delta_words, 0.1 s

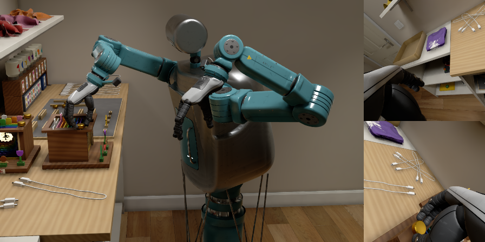R -328 484 1529, 0 100 0, -90 0 -44, 23, tips 13 29 124, 24 66 125, 7 67 125. L 34 392 1200, 0 100 0, 73 0 69, 96, tips 15 12 123, 21 -106 124, 4 -106 125. Base. Camera 638, 0 30 96, 100 -1 0

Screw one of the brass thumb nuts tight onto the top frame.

R left 1 ccw 27 close 2t502499500i500496500m500495500 L right 0 B500500500
